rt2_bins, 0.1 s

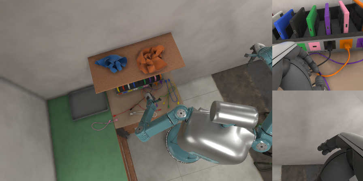R 472 -22 654, 0 0 -100, 100 0 0, 96, tips 15 -12 123, 21 106 124, 4 106 125. L 203 502 54, 43 -23 -87, -43 -90 3, 2, tips 18 -34 106, 18 -59 107, 6 -43 72. Base. Camera -260 317 1653, 27 21 -94, 39 -92 -9

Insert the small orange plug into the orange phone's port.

0 128 128 128 128 128 128 0 128 128 128 128 128 128 128 128 128 125 128 128 127 129 115 241 128 128 128 128 128 128 128 128 128 128 128 128
